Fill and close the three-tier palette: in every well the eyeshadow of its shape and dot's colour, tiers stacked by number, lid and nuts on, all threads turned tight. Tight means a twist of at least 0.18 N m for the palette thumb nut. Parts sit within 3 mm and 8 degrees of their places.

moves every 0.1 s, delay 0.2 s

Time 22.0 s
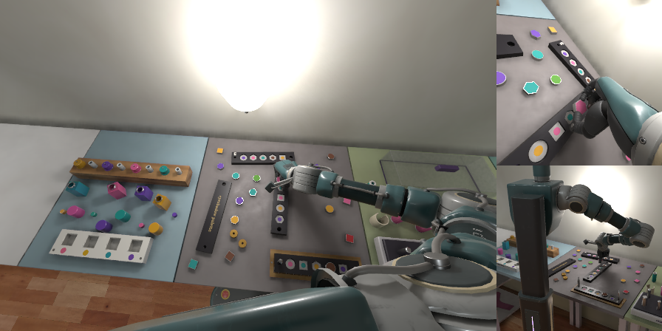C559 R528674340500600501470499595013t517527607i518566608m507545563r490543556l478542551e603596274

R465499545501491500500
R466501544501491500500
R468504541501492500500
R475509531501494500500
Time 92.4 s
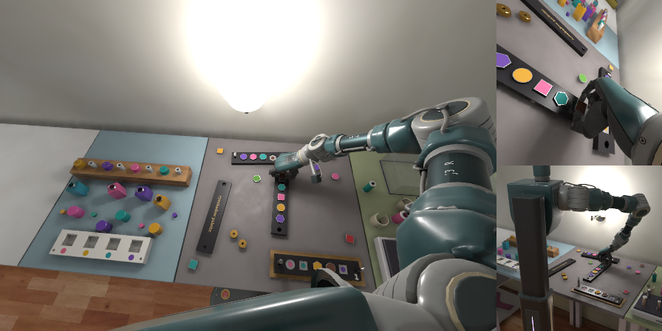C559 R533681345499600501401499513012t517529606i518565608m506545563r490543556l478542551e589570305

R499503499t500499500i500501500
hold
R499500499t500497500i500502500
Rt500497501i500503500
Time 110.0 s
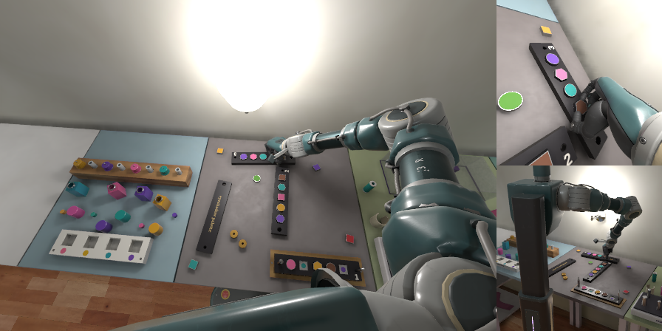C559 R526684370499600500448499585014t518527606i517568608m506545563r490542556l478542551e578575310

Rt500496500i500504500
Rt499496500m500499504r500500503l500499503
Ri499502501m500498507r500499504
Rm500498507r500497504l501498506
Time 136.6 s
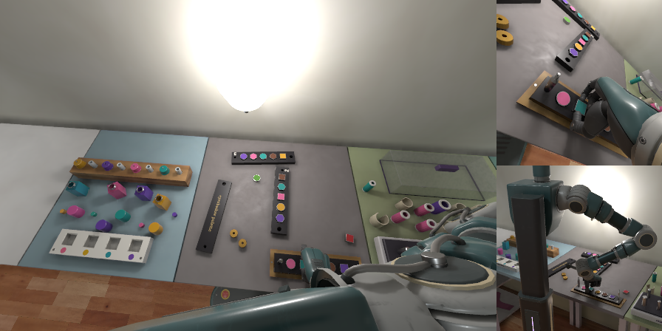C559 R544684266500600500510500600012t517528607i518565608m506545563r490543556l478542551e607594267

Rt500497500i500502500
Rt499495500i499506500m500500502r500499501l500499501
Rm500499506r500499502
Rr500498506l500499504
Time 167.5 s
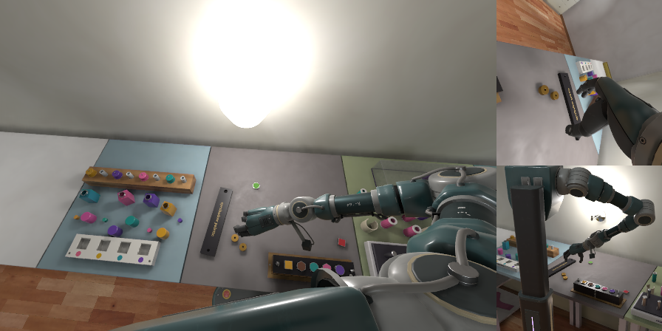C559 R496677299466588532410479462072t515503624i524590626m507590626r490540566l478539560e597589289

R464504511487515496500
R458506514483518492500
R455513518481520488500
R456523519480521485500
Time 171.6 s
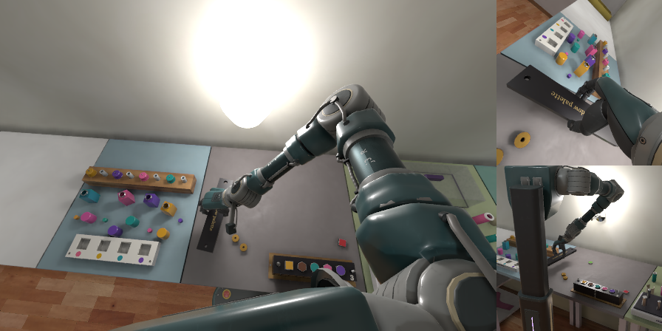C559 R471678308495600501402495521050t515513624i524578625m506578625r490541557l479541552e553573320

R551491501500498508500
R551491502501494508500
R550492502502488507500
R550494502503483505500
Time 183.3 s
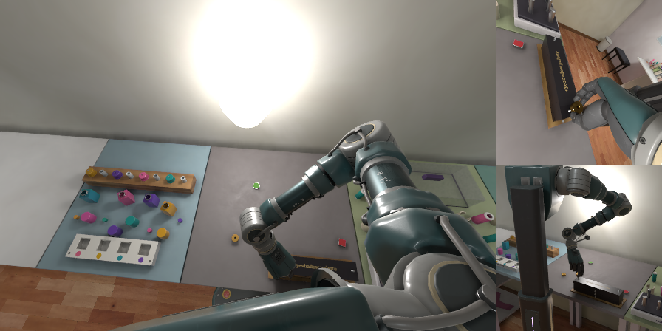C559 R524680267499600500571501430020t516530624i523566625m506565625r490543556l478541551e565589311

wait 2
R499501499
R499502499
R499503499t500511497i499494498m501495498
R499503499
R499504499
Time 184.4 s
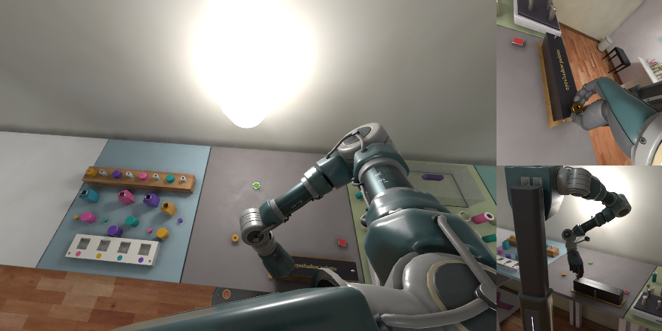C559 R524682267499600500571501430020t515530624i523566625m507565625r490543556l478541551e564591310

R500503499
R499503499
hold
R499500499
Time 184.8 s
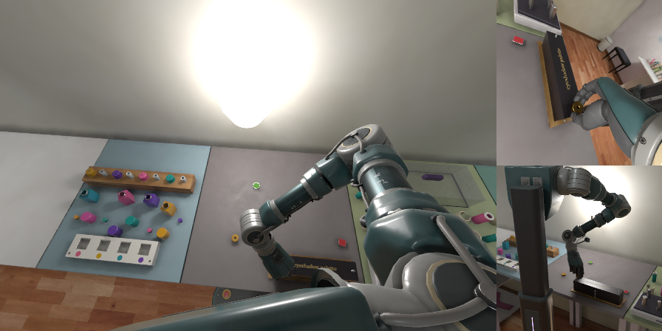C559 R524683267499600500571501430020t515530624i523566625m507565625r490543556l478541551e564592310

hold
hold
R499500499500507500500
R499499499500516500500
R500499498500526500500
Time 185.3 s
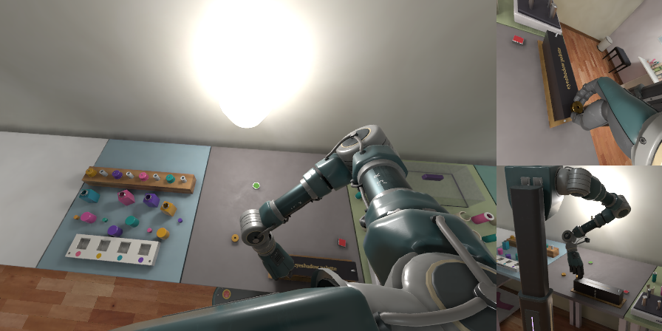C559 R524683267499600500569501428020t515530624i523566625m507566625r490543556l478541551e565591310

R500499497500534500500
R500499497500543500500e541493482
R500499497500550500500
R500499497500554500500
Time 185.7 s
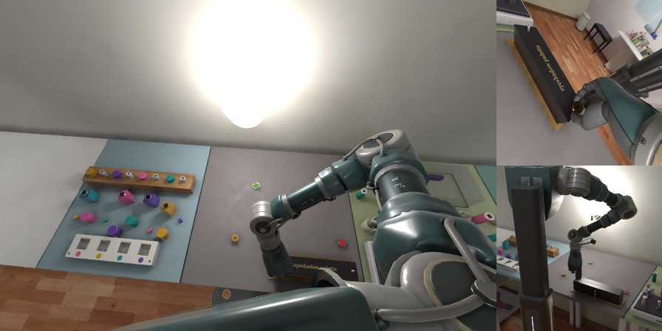C559 R524683267500600500529500404020t514530624i523566625m507565625r490543556l478541551e578590304

R499498497500554500500
R499498497500554500500t502512496i500495499
R499499498500553500500e539488465
R499499498500548500500
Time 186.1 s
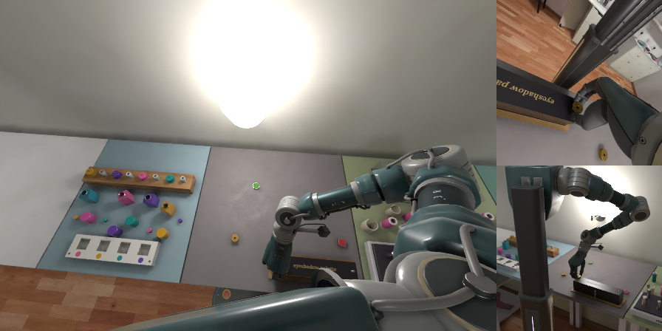C559 R524683267500600500455500411020t514530624i523565624m507565625r490543556l478541551e596587291

R498499498500540500500t502510498i499497499m499496499
R498498498500531501500t501503500i500499500m500499500
R498498498501522501500t500499500i500501500m500501500
R498499498501512500500t500499500i500502500m500502500
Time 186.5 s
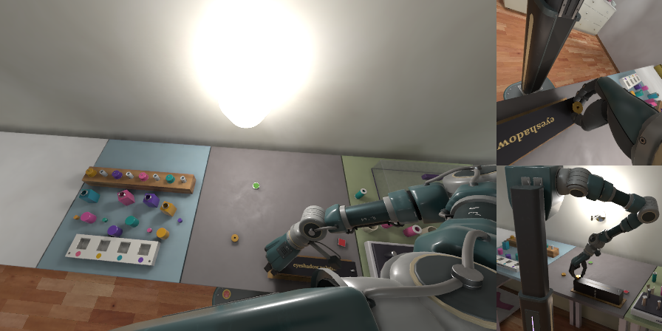C559 R524683268500600499413500451021t514529624i524565625m506565625r490543556l478541551e606584280

Rt500499500i500502500m500502500
Rt501499500i500503500m500503500
Rt501498500m500503500
Rt501498499i500501500
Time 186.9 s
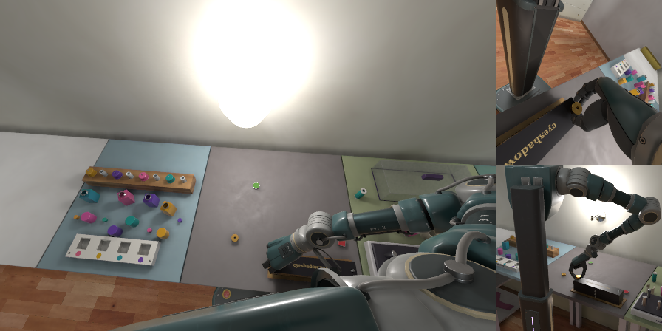C559 R524683268500600500408500460026t513526624i524568625m507568625r490543556l478541551e608584278

hold
R499500498500496500500t500498500m500501500r500499502l500499501
R499500498500489500500i500501500r500496503l501497503e494498512
R499500499500480500500t501499501m500501500r500499505l501498505
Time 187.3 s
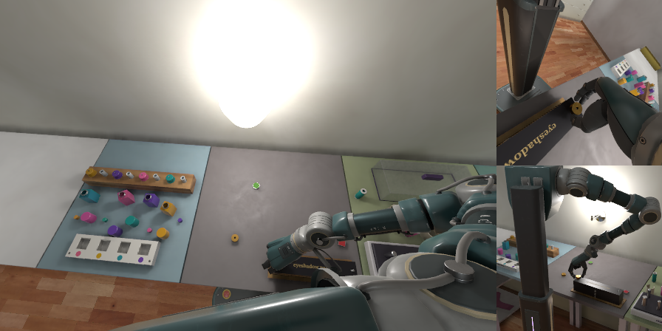C559 R524683267500600500409500459030t514524624i524569625m507570625r490543556l478541551e608584278

R499500499500471500500i500502500r500499504
R499500498500462500500t501500500r500501505
R498500498500453500500i500501501r500499505l500501503
R499500499500448500500e463508535
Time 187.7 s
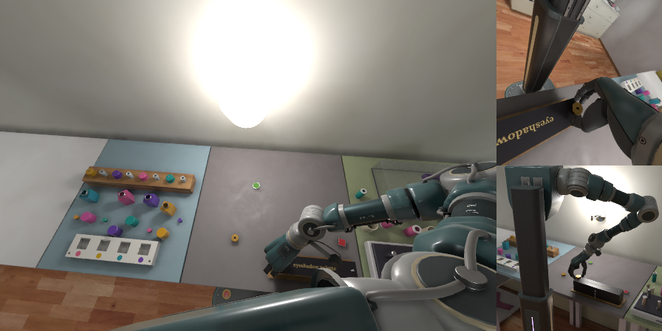C559 R524683267499600500431500427032t515523624i524570625m507571625r490541562l479539556e601585287

R499500499500446500500r500500502l500500502
R499500500500446500500r500500501l500500501
R499500499500446499500l500500501
R500499499500447499500e449506528
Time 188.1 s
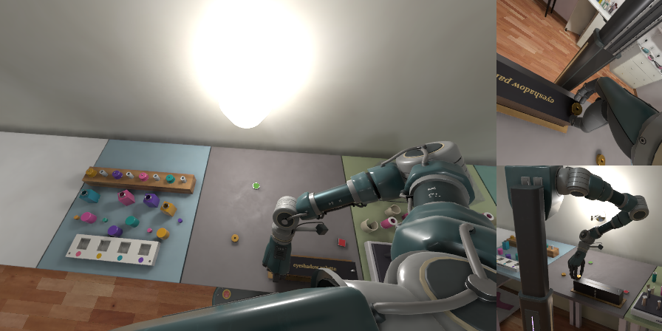C559 R524683266499600500499500400032t515523624i524571626m507571625r490540565l478539558e585589300

R500500499500446500500
R500500500501446500500l501499501e454510515
R499500499501446500500e462516505
R499500498500450500500e470518499
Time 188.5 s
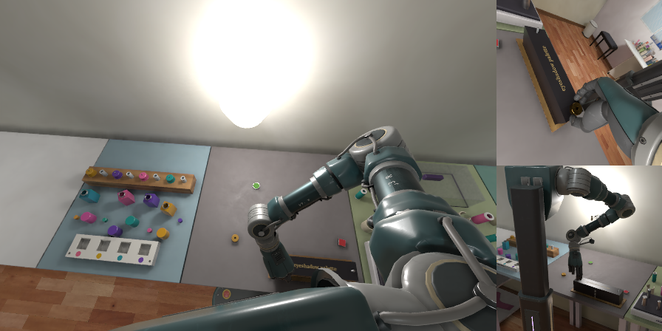C559 R525683266499600500569500427032t515523624i524571626m507571625r490540566l478539559e566591309

R498500499500457500500
R498500499501466500500t500505500i500494500m500495500e479509499
R498500499501474500500t500510500m500490500
Ri500493499m500495500
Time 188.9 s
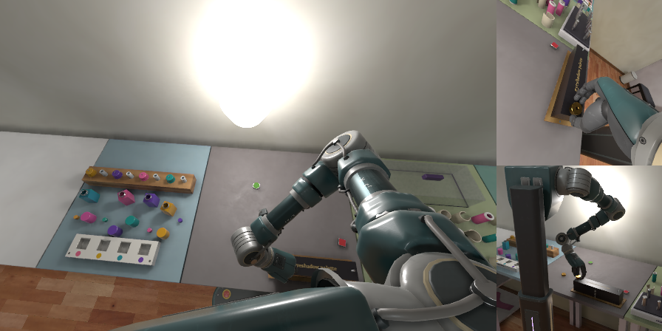C559 R525683267499600500598501481031t515524624i524570626m507570625r490540566l479539560e555596310

R500500499501503499500t500504500i500494499m500495500
R500500499501519499500t500502499i499496499m500498499
R500500499500530500500t501508498i499495499m499495498r500500498l500501498
R499500499500539500500t502514496i499493498m499494497r500500497l501500497
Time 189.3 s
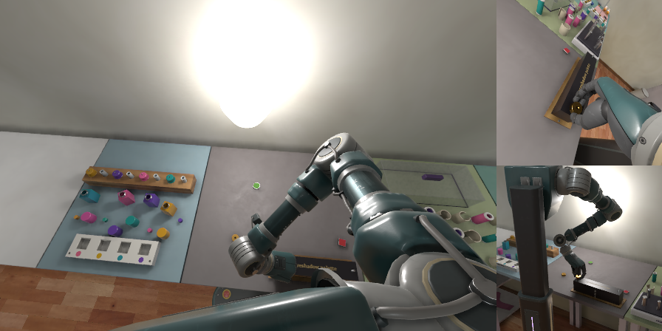C559 R525683267500600500598500482021t514528625i524565626m507564626r490540566l479539560e555598309

R499500499500547500500t503515496
R500500498500551500500t503516496i499492498m500494498r500500497l501500497
R500500498500553500500t504515496r500500497
R500500498500554500500l500500498
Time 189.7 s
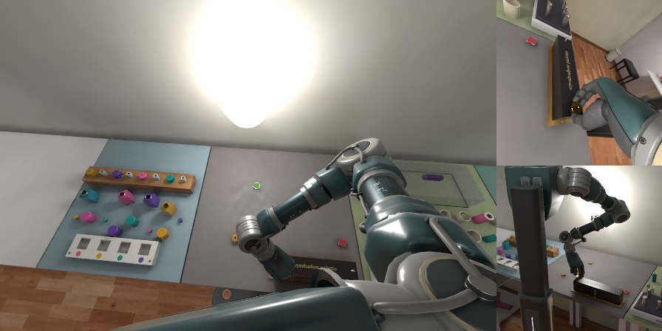C559 R524683266500600500569500428019t514529624i524564625m506563625r490540563l479539557e570597304

R500500498500555500500r500500497l500500498e547490475
R500500498500554500500
R500500497500554500500r500501497l500501498
R500500497500554500500
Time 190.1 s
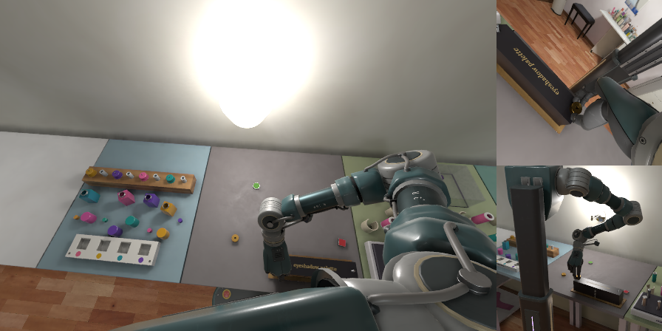C559 R524683267500600500500500400019t514529624i524563626m506562625r490540559l479539554e588594294

R499500497500554500500
R499500497500551500500t505515496r499501498l500501498
R499500497500544500500e526486473
R499500496500535500500t502508498i499496499m500498499r500500499l500500499
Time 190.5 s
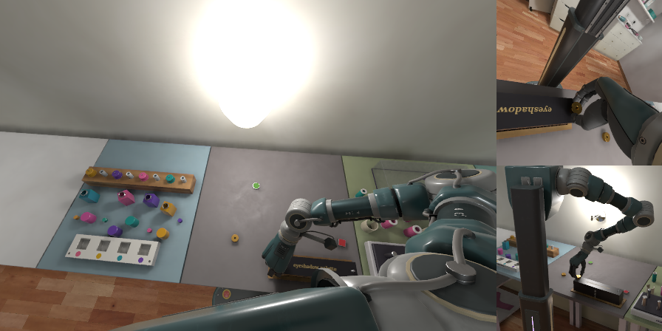C559 R524683267500600500432500426019t514529624i524563625m506562625r490541557l479540552e603589280

R499500496500526500500t499500500i500499500m500499500r501499501l500499501
R499500496500517501500t500499500i500501500m500501500
Rt501499500i500502500m500502500r500500501
R499500497501502500500t502499500i500503500m500503500
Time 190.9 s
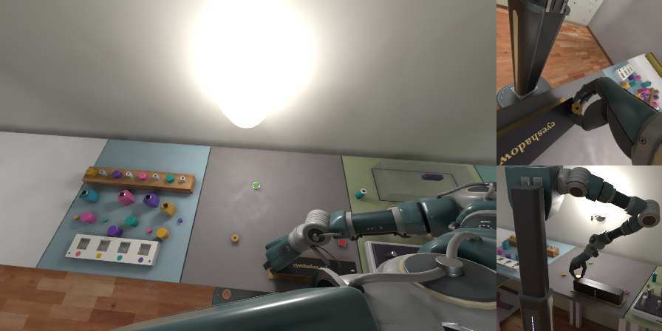C559 R524683267499600500409499458021t512527625i524563626m506563625r491540557l478540552e609586274

Rt502498500i500504500m500503500
Rt502495500i500506500m500506500r500500503l500500503
R498499499500500500500t502496500r500499504
Rt501498500
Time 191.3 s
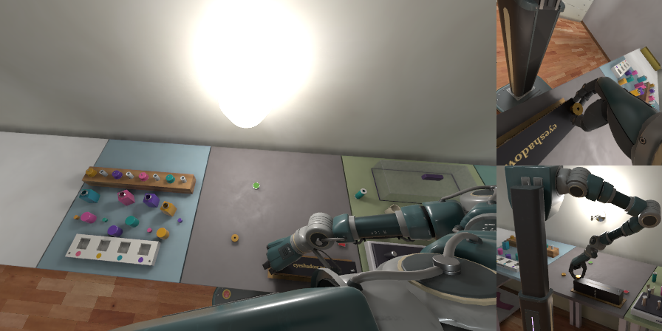C559 R524683267500600500408500460028t514524625i524568626m506567625r491541558l478540553e609586273

Rr499500505l500500502
R499500499500496500500t500501500
R498500499500489500500l500500502
R498500499500480500500r500500502
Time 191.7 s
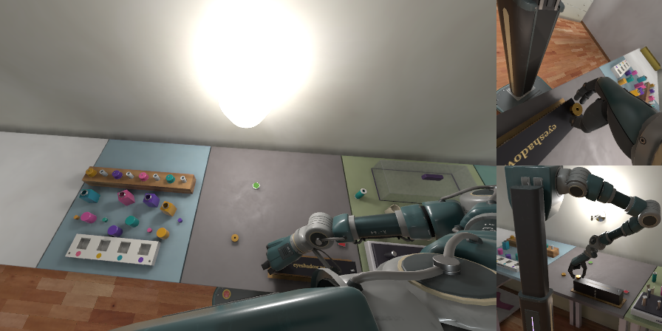C559 R524683267499600500409500458034t515522625i524571626m506571625r490540564l478540556e609586274

R499500499500471500500l501500502
R500500499500462500500e481506526
R500500499500454500500
R499500499500449500500l500500501
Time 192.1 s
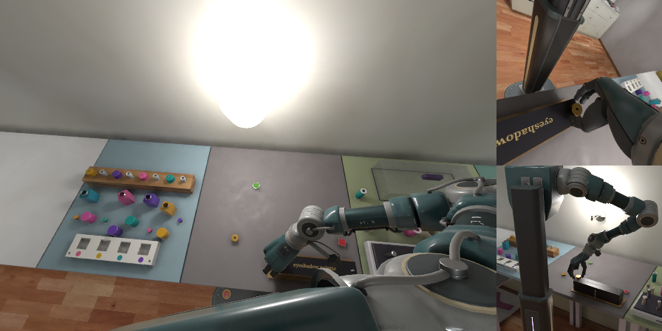C559 R524683267499600500431500427033t515522625i524571626m506571625r490540566l479540558e603589281

R499499499500446500500l500499501
R499499499500446500500e458511533
R500500500500446499500
R500501500500446499500
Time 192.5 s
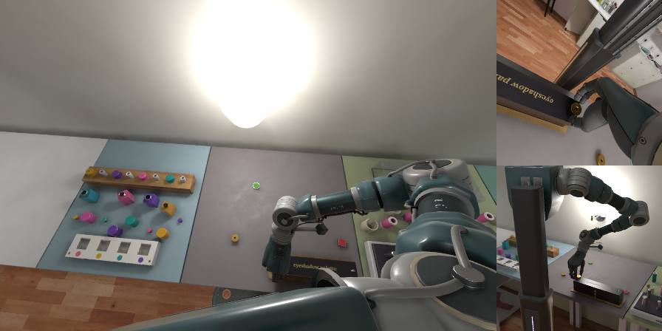C559 R524683267498600500499500400033t515522625i524571626m506571625r490540566l478539559e589593294

R500500499500446499500
R499500499501446500500e453505522
R499500499501447500500
R499500499501450500500
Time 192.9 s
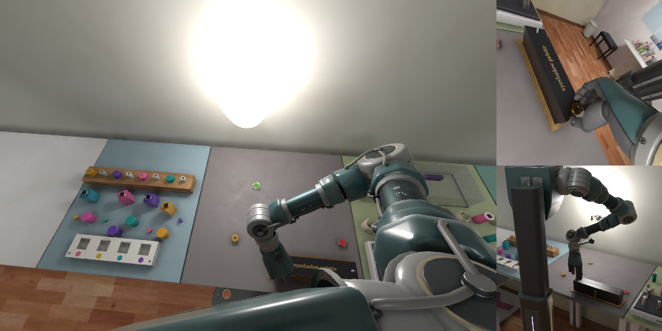C559 R524683267499600500568500427033t515522625i524571626m506571625r490540566l478539559e570597304

R499500499500457499500
R499500500500466499500t500506500i500494500m500495500
R499500500500475500500m500490500
Rt500506500i499494500
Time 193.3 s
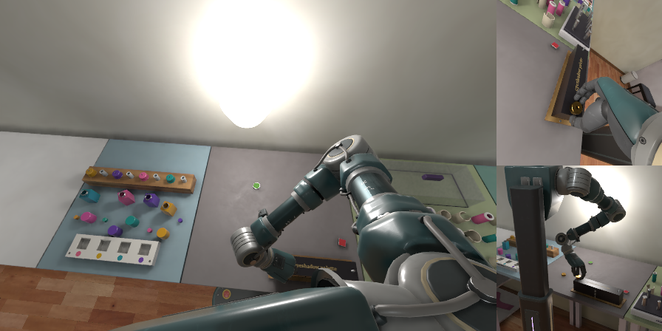C559 R525683267500600500598500481031t515523625i524570626m506570625r490540566l478539559e556598309

R499499498501503500500t500505500i499494500m500501500
R498500499501518500500t500502499i500498499m500499499
R499500499500529500500t501507498i500496499m500495498r500500499
R499500498500539500500t502510497i499494498m500492498r500500497l501500497
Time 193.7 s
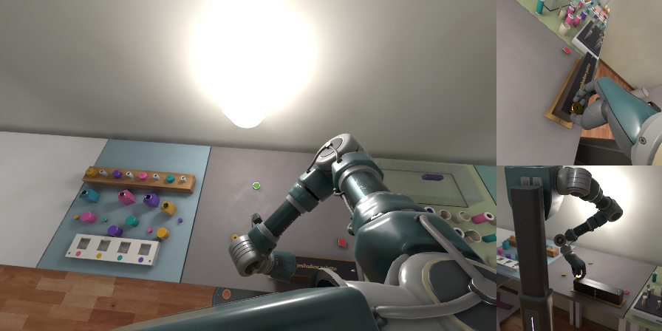C559 R524683267499600500599501486022t514528625i524565626m506566626r490540566l478539559e554598309

R500500498500547500500e538495490
R500500498500552500500r500500497
R499500498500553500500r500500497l501501497
R499500498500553500500t502512497i499494498
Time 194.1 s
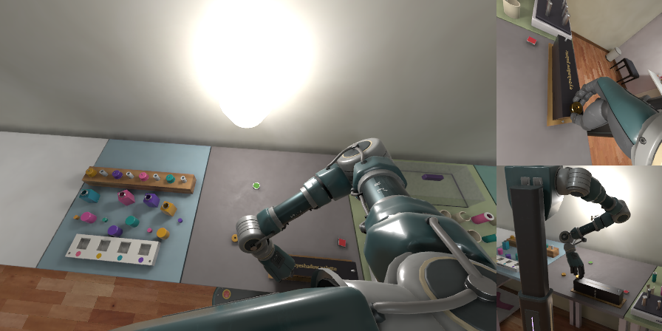C559 R524683267500600500569501427020t515529624i524564626m506564625r490540563l479539557e570597304

R499500498500553500500t502513496i499493498m500494498r500500497
R499500498500554500500t501512497i499494498m500495498r500501497l500500498
R499499497500554500500t502513496l500500498e544487469
R499499497500553501500t502515496i499494498m499494498r500501497l500500498
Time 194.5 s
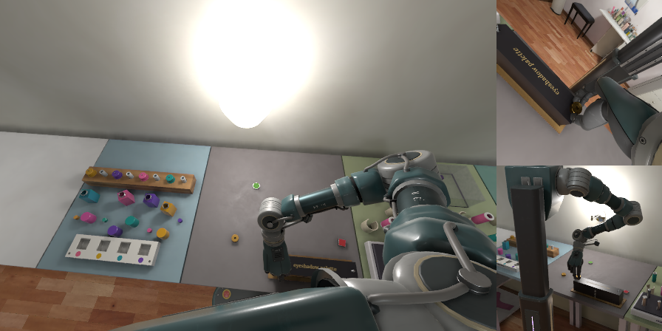C559 R524683267500600500509500400019t515529624i524564625m507563625r490540560l479540554e584595297

R499500497500553501500l500501498
R499500497500549500500r500501498
R498499497500543500500m500495498
R498499497500534500500t501508498i499497499m500497499
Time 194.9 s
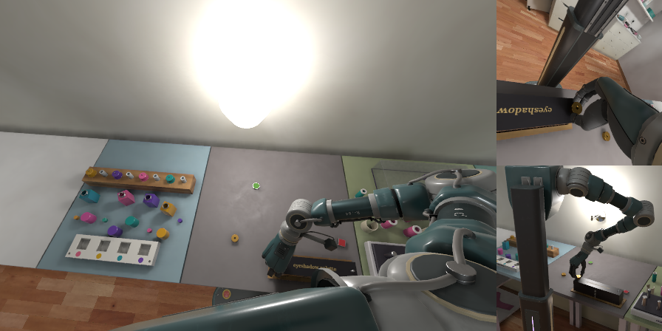C559 R524683267500600500432500427019t514529624i524563625m506562625r490541557l479541551e603589281

R498499497501526500500t501500500i500500501m500499500r500499501l500499501
R498499497501516500500t501499500i500501500m500501500
Rt501499500i500502500m500502500
R498500497500501501500t501499500i500503500m500502500
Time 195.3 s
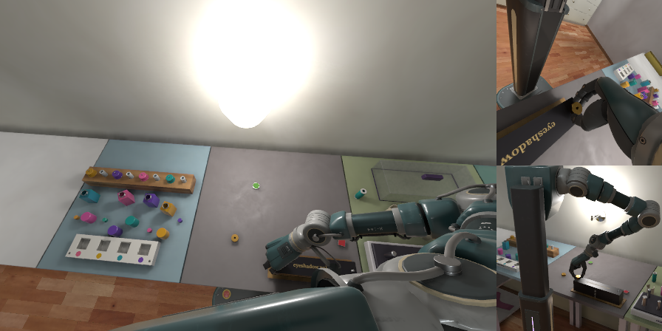C559 R524683268500600500409500459022t513526625i524564626m506563625r490540557l478540552e609587273

Rt501498500i500503500m500503500
R499500498500500500500t501496500i500505500m500506500r500500503l501500502
R499500498t502497500l500500502
Rr500499504l500499505
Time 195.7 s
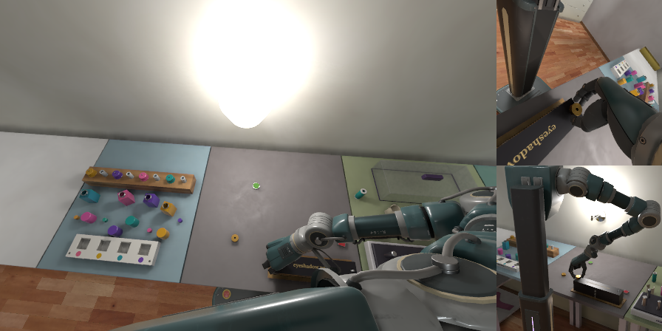C559 R524683267499600500408499460029t514523625i524567625m506567625r490540558l478540553e609587273

R499500499500498500500t501500500r499501504l500499503e499498504
R499500499500492500500t500501500r500500504e497499508
R499500499501484500500r500501503l501500502
R500500498501474500500r500500502
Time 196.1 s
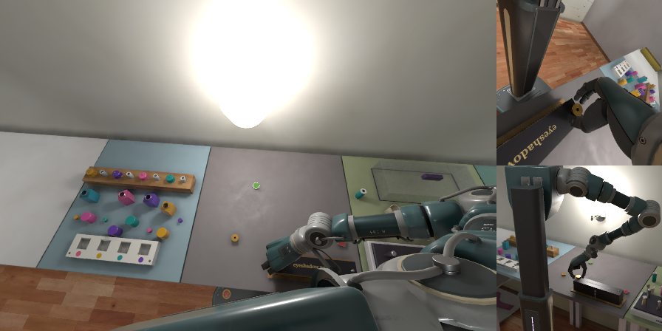C559 R524683267499600500410499456033t515522625i524570625m506570625r490540563l478539557e608587275

R500500498500466500500r500500502
R499500499500457500500l500500502e476508530
R499500500500450500500
R499499500500447500500
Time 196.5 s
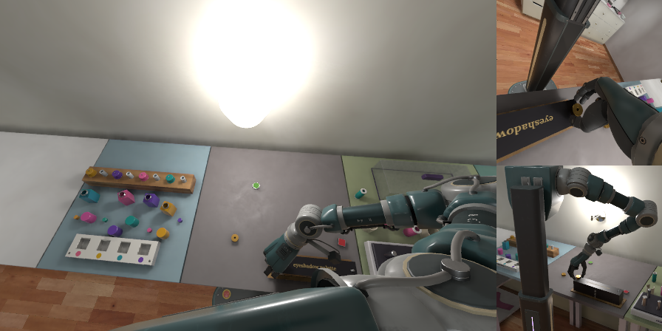C559 R524683267499600500439500421033t515523625i524570625m506571625r490540566l479539559e602589283

R499500499500446499500
R500500499500446499500
R500500500500446499500e454509530
R499500500500446500500
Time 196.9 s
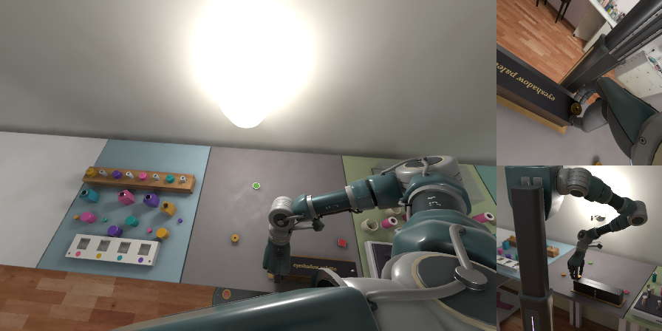C559 R524683266499600500510500401033t515523625i524570625m506571625r490540566l479539560e586594296

R499500500500446500500
R499500499501447499500
R499500499501448499500e454504516
R498500499501454500500
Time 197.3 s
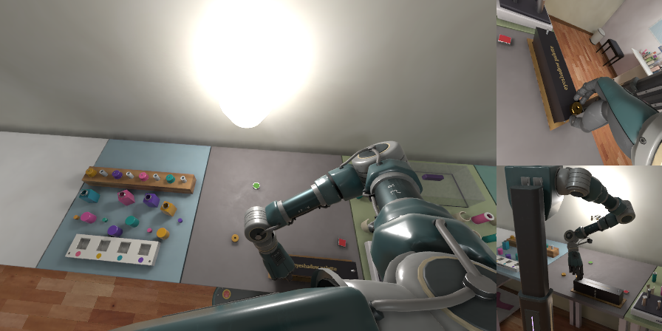C559 R525683266499600500576500435033t515523625i524570625m506571625r490540566l479539560e568597305

R498500499500462500500t500504500i500497500m500496500
R499500499500472500500t500506500i500491500m500495500
R500500499500482500500i500495500m500495500
R500500499500497500500t500505500i499495500m500495500
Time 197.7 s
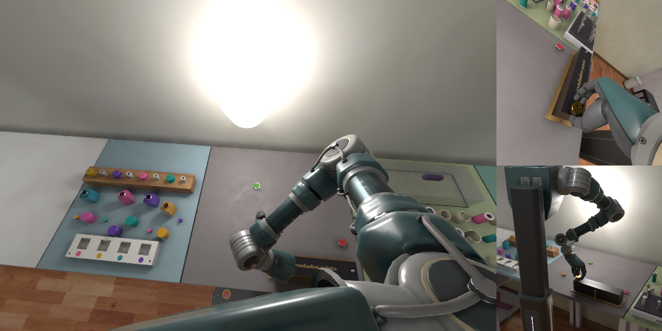C559 R524684267499600500598501482029t515524625i524569625m506569625r490540566l479539560e556598308

R499500498500512500500t500502500i499501500m500495500
R499500498500526499500t500503499i499497499m500499499
R499500498500535499500t501508498i499494498m500497498r500500498l500500498
R500500499500544500500t501513497i499492498m500496498r500500497l501500497e536496491
